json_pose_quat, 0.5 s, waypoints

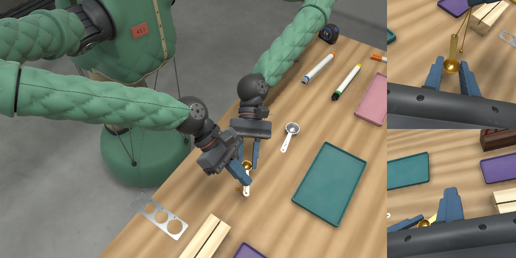R 788 -282 119, 79 9 -61, 12 -99 0, 0. L 748 -203 54, 49 -69 -53, -81 -58 1, 27. Camera 933 -642 782, -40 47 -79, 75 66 1
{"right": {"position": [0.788, -0.282, 0.119], "rotation": [0.026, -0.895, -0.052, -0.442], "gripper": 0.000}, "left": {"position": [0.748, -0.203, 0.054], "rotation": [0.223, 0.779, -0.398, 0.430], "gripper": 0.027}}

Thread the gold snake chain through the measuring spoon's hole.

{"right": {"position": [0.814, -0.305, 0.075], "rotation": [0.025, -0.895, -0.052, -0.442]}, "left": {"position": [0.776, -0.221, 0.020], "rotation": [0.224, 0.778, -0.397, 0.432], "gripper": 0.000}}
